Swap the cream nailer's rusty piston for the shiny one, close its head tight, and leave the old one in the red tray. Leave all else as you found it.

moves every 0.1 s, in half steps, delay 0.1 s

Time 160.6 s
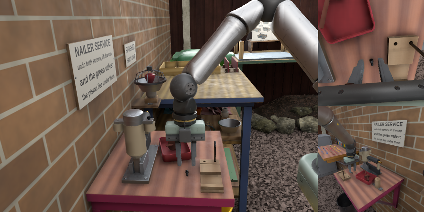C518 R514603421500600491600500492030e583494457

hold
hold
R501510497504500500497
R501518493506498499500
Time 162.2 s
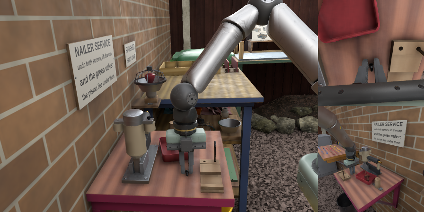C518 R514609421500600495600500495009e579495455

R500500500500500500497
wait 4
R500488500
R500474500
R500456500506500499500
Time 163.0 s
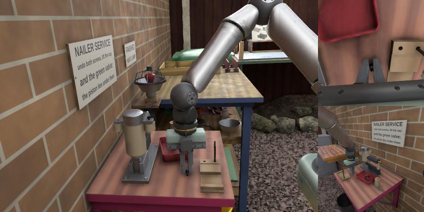C518 R514607420500600495600500495009e580494455

R501440502515502499500e519464467
R497418504530502497500
R491402509547502495500
R479392507559502496500
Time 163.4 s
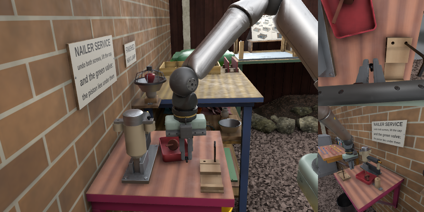C518 R513589421502598517600499494009e583483441

R468386508563504496500
R456386507565504495500e454492430
R443392508562504494500e436514448
R426404510561504495500e418532455
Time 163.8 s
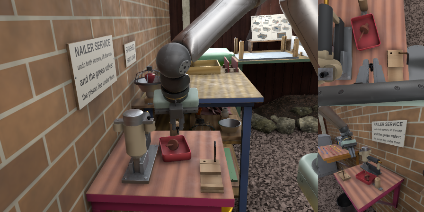C518 R506567423505583556600499491009e574480424

R413416507560502493500
R402436507557502492500e399556438
R393454507555504493500e404560413
R393478507552502495500e410570403
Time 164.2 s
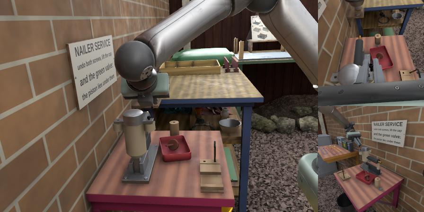C518 R486550425511552585599499488009e553491410

R399500506546500496500e419578407
R425522504532500497500e438570426
R453538500520498499500e460552446
R479538502e480530467
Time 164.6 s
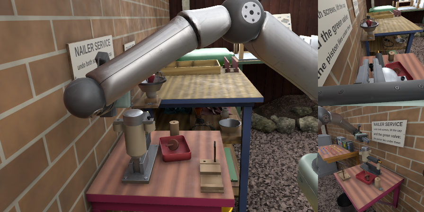C518 R467552425513525596599500486009e540505394

R494532501e491514482
R501524502
R500520500
R500512500
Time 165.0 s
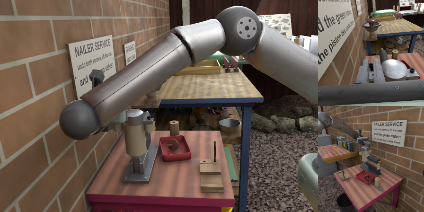C518 R466557426512524596599500487009e539508392

hold
hold
hold
R503502501
R504502500
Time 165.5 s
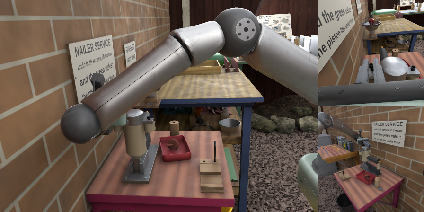C518 R466558426512524596599500487009e539508392

R504504498
R502506499
R500506500
R500506500
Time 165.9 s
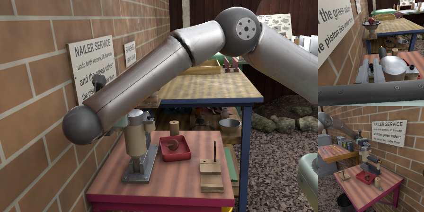C518 R467559425512524596599500487009e538508392

R500506500
R500506500
R500506500
hold
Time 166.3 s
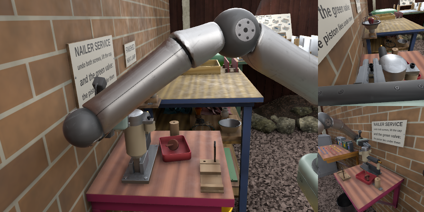C518 R467561425512524596599500487009e538508392

R500504500
R498504501
R498504501
R500502500
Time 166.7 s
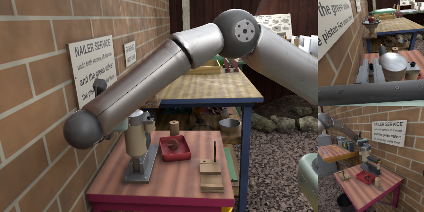C518 R467561425512524596599500487009e538509392

hold
hold
R500502500
R500502500500500500505
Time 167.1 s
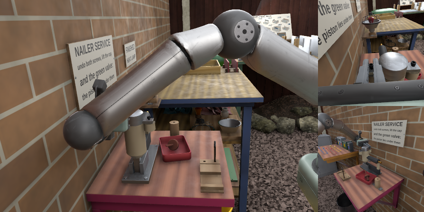C518 R467562425512524596599500487009e538509392

hold
hold
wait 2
R499496494
R498490488
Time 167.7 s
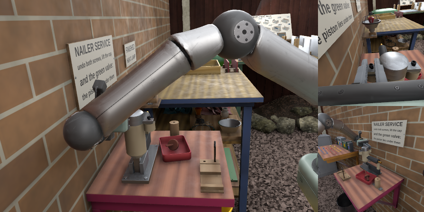C518 R467562425512524596599500487014e538509391

R497484477e502500478
R494482472e504500469
R494482472
R495488482
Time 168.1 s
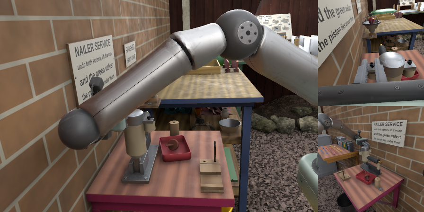C518 R466558420512524596599500487014e538509386

R497494490
hold
hold
hold
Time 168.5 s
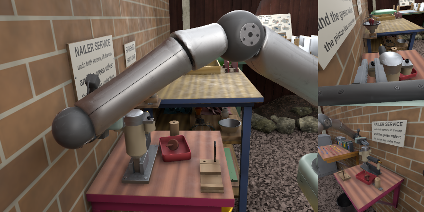C518 R465557418512524596599500487014e538509386

R509494491
R519486481496500502500e517478484
R535480468488500502500e534456480
R553480463478500505500
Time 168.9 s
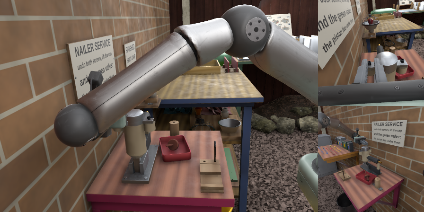C518 R469555414512528595599500487014e542504383

R577492470468502508500
R598508484459502508521
R607524502454502511500
R608538515452504512500
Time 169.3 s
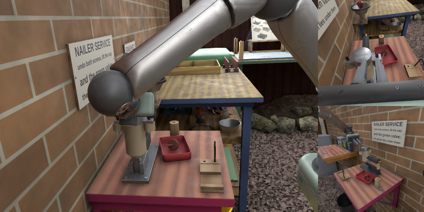C518 R489556410509554583599504486035e560485390

R603546523450504508500
R599550524447504508500
R597552525446506508500
R596552524445506507500
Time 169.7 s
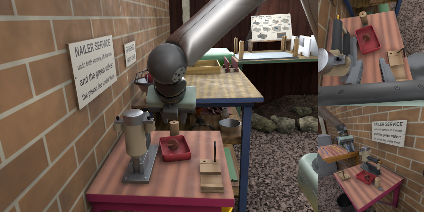C518 R512567416507583556598504482035e583471399

R593552521446506506500
R587552519449506507500
R572550516462504504500
R555544514474502502500
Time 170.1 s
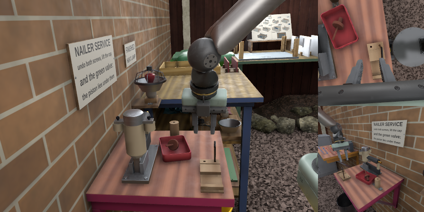C518 R531579420504597523597502477035e600467402

R532534510485500501500
R515522508495500498500
R505512502499500498500
hold
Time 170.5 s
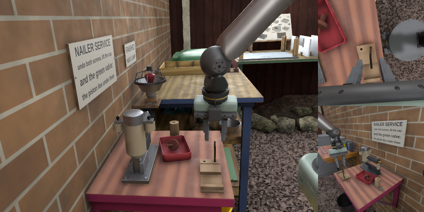C518 R536584422504599516597500477035e601467402

R500500500
hold
hold
hold
R500508504497500499500
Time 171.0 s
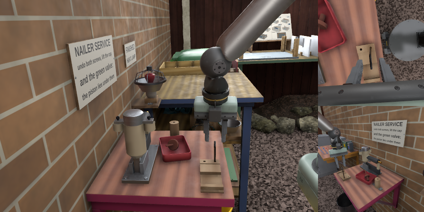C518 R535584422504599516597500477035e601467402

R501520506494500501500
R500536509494498501500
R503544510494498501500
R502542508
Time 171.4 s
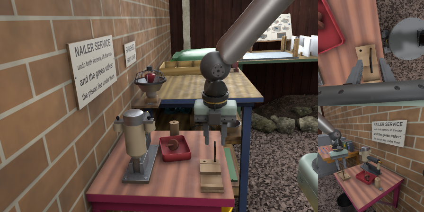C518 R536591423503599512597499478035e596468405

R503534505
R499524503
R501516502
R500508500
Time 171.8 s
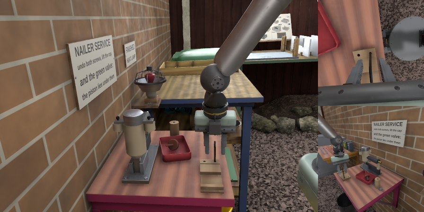C518 R536597424503599511597499478035e591469407

hold
hold
R500500500500500500465
hold
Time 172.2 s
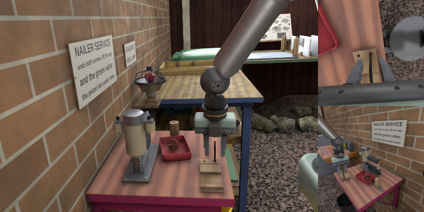C518 R536597424503599511597499478032e591469408

hold
hold
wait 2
R500486500
R498470496
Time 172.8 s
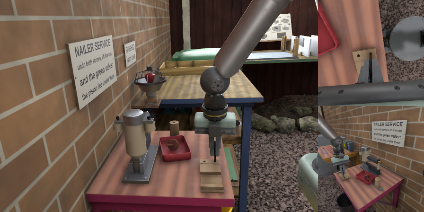C518 R536597424503599511597499478004e592469407

R493450495500498500500
R484432495502494499500
R468416494503486496500
R448408496503478496500
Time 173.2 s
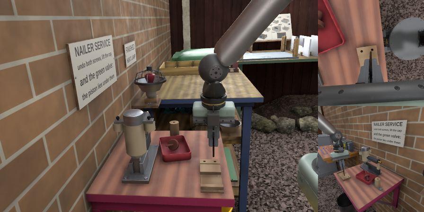C518 R533584423503599512598499481004e600467404

R434410499503472496500
R427414498503470494500
R419418500503470494500
R415424502500470496500
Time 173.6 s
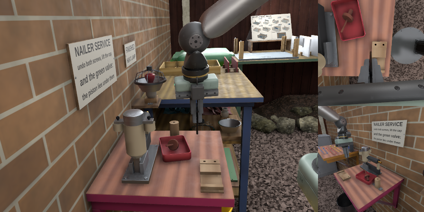C518 R518564423504599515600495503004e596468404

R410430500496470497500
R404434499492470498500
R402440498488470499500
R401446501485468501500
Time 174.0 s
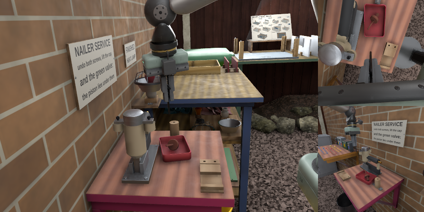C518 R498548423504599512596493526004e582473409

R396454501486468503500
R396464501488470502500
R407486500489476501500
R426506501492484502500
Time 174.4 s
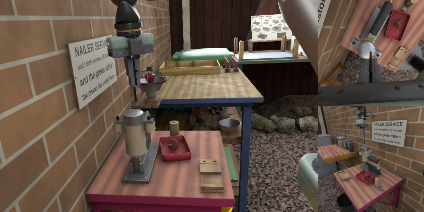C518 R474539422501600501587498549004e563484415

R455518501
R482522500
R496514500501500502500
hold
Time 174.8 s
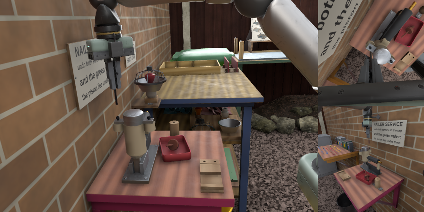C518 R467542423500600500585500552004e557489416

R500500500
hold
R500502500
R500514500
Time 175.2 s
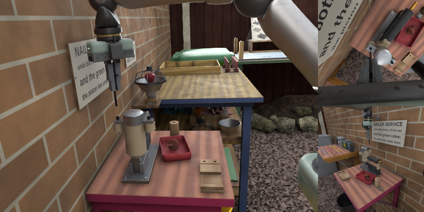C518 R467543423500600500585500552004e558489416

R500526500
R500532500
R500532500
R500528500
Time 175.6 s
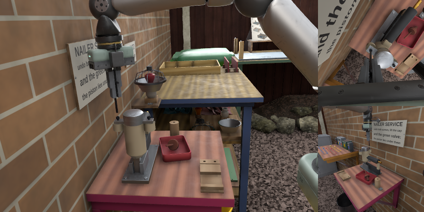C518 R467549422500600500585500552004e558489417

R498520501500508500500
R497510499500548500500
R495510498500590500500
R493510499499610498500
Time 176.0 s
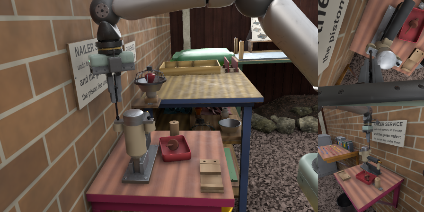C518 R467550422499600500598501519004e557489415

R491510500499614498500
R492510502500616500500
R493510504500616500500
R494510506500614500500
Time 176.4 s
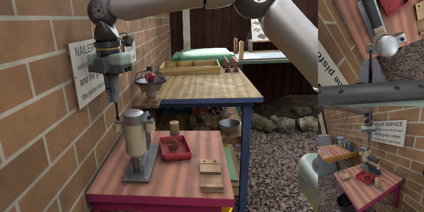C518 R465550423499600500571500429004e555490411

R494510506500614500500
R497510506500616500500
R498510508500616500500
R499510507499614498500
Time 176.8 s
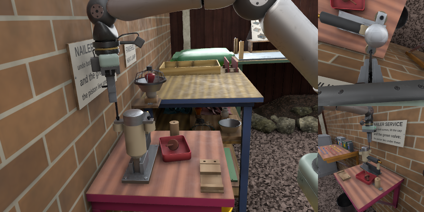C518 R465550424499600500502500400004e554490407

R501510506499614498500
R503510505502614499500
R503510505502614499500
R505510504500616500500
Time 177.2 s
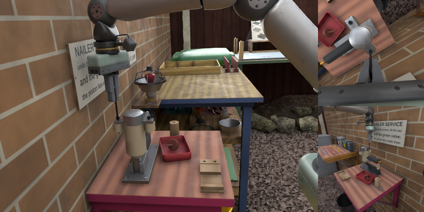C518 R465551425500600500425500434004e553490404

R506510503500616500500
R505510502500614500500
R506510499499614498500
R506510499501614497500
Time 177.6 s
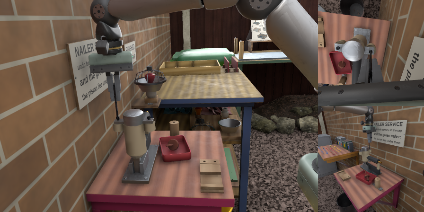C518 R467551426499600500401499515004e553490400

R505510497501608497500
R504510498502568499500
hold
hold
